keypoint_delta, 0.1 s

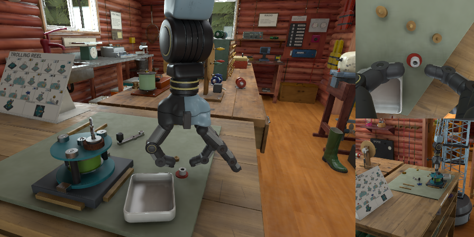R 15 282 435, 0 100 0, 100 0 8, 32, tips 0 -29 158, 30 121 161, 0 26 160, -30 120 161. Camera 1223, 0 35 93, 100 -1 0

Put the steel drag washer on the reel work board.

R499455500506499501497499500t500501500i500505496m500499500r500505496
